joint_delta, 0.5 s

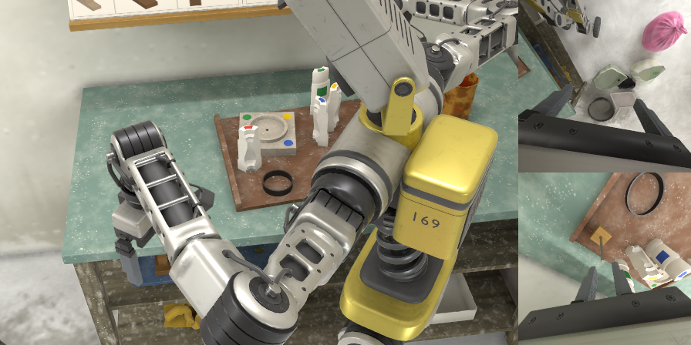R joints 101 111 -113 91 93 -63 -26, 276 -613 184, 26 2 -97, -7 100 0, 27. L joints 20 117 3 126 125 -93 33, 270 343 433, 0 0 -100, 0 100 0, 110. Torso joints 480. Base. Camera -193 820 1216, 36 -62 -70, -87 -49 -2

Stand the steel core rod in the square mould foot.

R497491478490505525497500 L499501501500500500500500 B500500500
